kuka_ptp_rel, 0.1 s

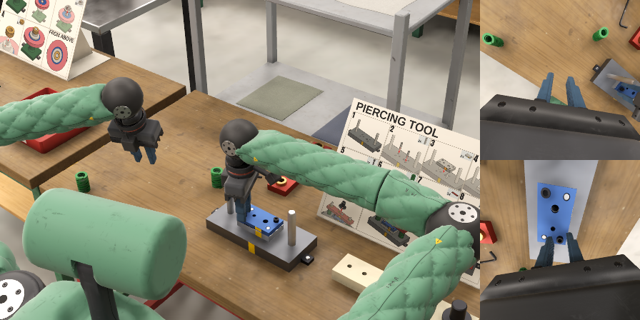R joints 94 16 -87 105 -86 92 166, 655 149 71, 1 0 -100, -97 -23 -1, 26. L joints 106 75 -86 130 -91 96 70, 603 383 182, 29 8 -95, 26 -97 0, 26. Torso joints 533. Camera -406 -551 1149, 67 45 -59, 52 -85 -4

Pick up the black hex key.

R: PTP_REL {A1 0.33, A2 0.04, A3 0.30, A4 -0.05, A5 0.41, A6 0.30, A7 -0.05}
L: PTP_REL {A1 -0.29, A2 -0.47, A3 0.00, A4 -0.62, A5 -0.14, A6 -0.43, A7 -1.08}
